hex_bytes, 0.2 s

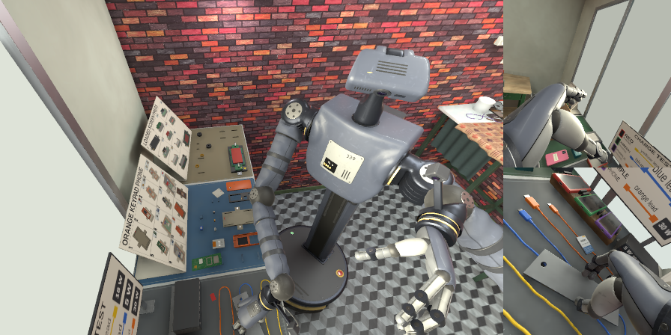R 10 935 170, -1 100 -1, -91 -1 -42, 40, tips 15 20 124, 23 74 125, 7 76 125, -10 41 60, -22 41 54. L 210 396 128, -90 38 -23, -9 35 93, 96, tips 15 12 123, 21 -106 124, 4 -106 125, -13 -107 122, -28 -104 102. Base. Camera 1805, 1 72 69, 100 -1 0

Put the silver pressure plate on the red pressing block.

7FF8037F4800800800BE98018227F28097EF7F7800800800800800800800800800800800800800800800000800800800800800800800800800800800800800800800800800800
